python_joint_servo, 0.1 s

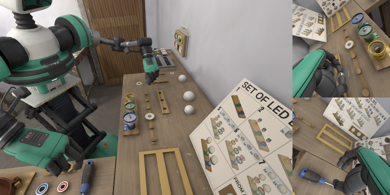R joints 32 43 -1 115 57 -91 -3, 506 -276 955, 1 0 -100, 89 45 1, 32, tips 15 23 124, 24 71 125, 6 70 125, -10 40 66, -22 39 59. L joints 30 63 -18 114 80 -69 -18, 478 249 900, 1 -1 -100, -66 75 -1, 2, tips 18 -34 106, 19 -57 108, 6 -45 63, -10 -43 56, -22 -42 51. Torso joints 225. Base. Camera 797 -351 1297, -40 71 -58, 89 46 -6
right.servo_j([0.550, 0.746, -0.022, 2.012, 0.989, -1.597, -0.047])
right.gripper.move(0.032)
right.move_thumb(0.015, 0.023, 0.124)
right.move_index(0.024, 0.071, 0.125)
right.move_middle(0.006, 0.070, 0.125)
right.move_ring(-0.010, 0.040, 0.066)
right.move_little(-0.022, 0.039, 0.059)
left.servo_j([0.515, 1.098, -0.309, 1.994, 1.400, -1.205, -0.322])
left.gripper.move(0.002)
left.move_thumb(0.018, -0.034, 0.106)
left.move_index(0.019, -0.057, 0.108)
left.move_middle(0.006, -0.045, 0.063)
left.move_ring(-0.010, -0.043, 0.056)
left.move_little(-0.022, -0.042, 0.051)
torso.move(0.225)
base.move(0.000, 0.000, 0.000)

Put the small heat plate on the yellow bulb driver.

right.move_middle(0.006, 0.070, 0.126)
right.move_little(-0.021, 0.039, 0.059)
left.servo_j([0.501, 1.074, -0.348, 2.121, 1.348, -1.203, -0.240])
left.gripper.move(0.000)
left.move_thumb(0.018, -0.039, 0.104)
left.move_index(0.020, -0.051, 0.105)
left.move_middle(0.006, -0.044, 0.063)
